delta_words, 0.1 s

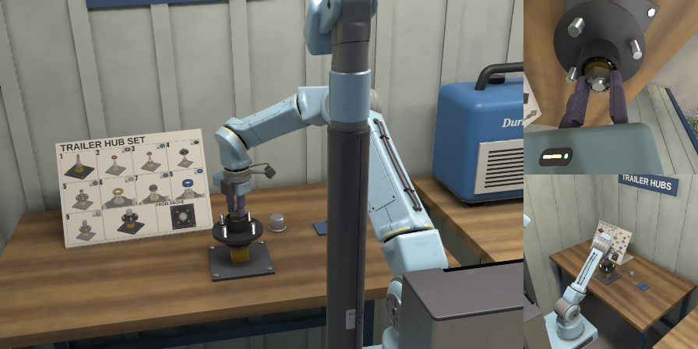R -82 635 1263, 0 100 0, 68 0 -74, 27. Base. Camera 791, -2 39 92, 100 4 0

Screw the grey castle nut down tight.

R left 4 near 4 cw 26 close 27 B500500500
